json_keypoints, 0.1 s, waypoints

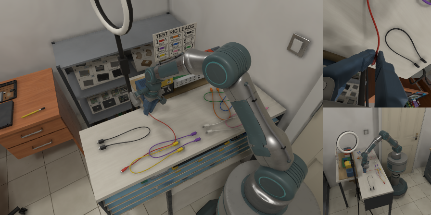R 656 118 79, 15 22 -96, -10 97 20, 7. Base. Camera 21 463 873, 56 -39 -73, -62 -78 -6
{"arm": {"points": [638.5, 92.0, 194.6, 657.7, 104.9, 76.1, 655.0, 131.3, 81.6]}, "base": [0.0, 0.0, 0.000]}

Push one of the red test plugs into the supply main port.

{"arm": {"points": [676.4, 52.0, 184.7, 688.1, 55.9, 64.7, 691.9, 80.5, 68.5]}}
